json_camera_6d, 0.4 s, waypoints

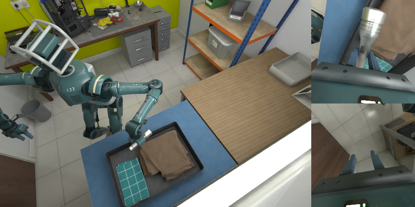R -856 229 967, 9 67 74, 98 -20 6, 44. L -104 233 885, 3 55 84, 68 60 -42, 29. Base. Camera 1021, -4 -54 -84
{"right": {"position": [-0.856, 0.229, 0.967], "rotation": [-0.189, -0.719, 0.669, 0.978, -0.199, 0.062], "gripper": 0.044}, "left": {"position": [-0.104, 0.233, 0.885], "rotation": [0.733, -0.582, 0.353, 0.680, 0.601, -0.420], "gripper": 0.029}, "base": [0.000, 0.000, 0.000]}

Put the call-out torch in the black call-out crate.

{"right": {"position": [-0.856, 0.230, 0.968], "rotation": [-0.189, -0.719, 0.669, 0.978, -0.200, 0.061], "gripper": 0.044}, "left": {"position": [-0.222, 0.293, 0.881], "rotation": [0.898, -0.383, 0.214, 0.439, 0.769, -0.464], "gripper": 0.017}, "base": [0.000, 0.000, 0.000]}
